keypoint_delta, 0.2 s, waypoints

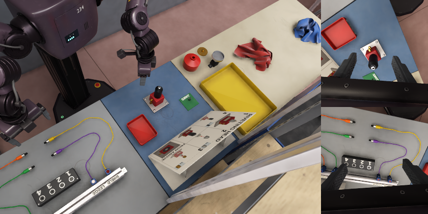R -328 761 256, 0 100 0, 60 0 80, 110. L 31 804 530, -1 100 0, -5 0 100, 70. Base. Camera 1061, 12 90 43, 99 -13 0

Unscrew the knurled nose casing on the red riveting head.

R499500500500500500500500500 L542531504481500485526499514 B500500500
